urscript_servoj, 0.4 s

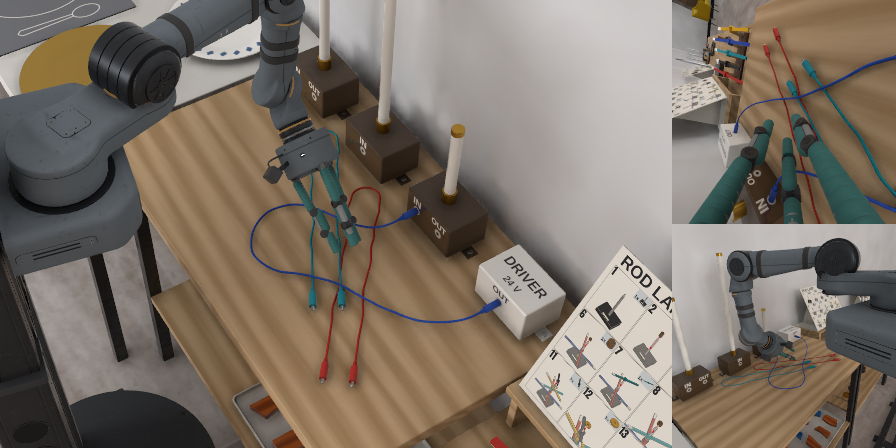R joints -27 -3 85 103 117 -58 -124, 505 -14 63, 16 -77 -62, -91 13 -40, 33. Torso joints 893. Base. Camera 46 -1121 1523, 24 60 -76, 93 -36 1
servoj([-0.4634, -0.0464, 1.4786, 1.7922, 2.0418, -1.0161, -2.1696])
rq_move(189)
set_torso([0.893])
set_base([0.000, 0.000, 0.0000])

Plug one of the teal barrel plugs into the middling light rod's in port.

servoj([-0.4824, 0.0723, 1.5136, 1.5667, 2.4078, -1.0858, -2.3790])
set_base([0.000, 0.000, 0.0001])
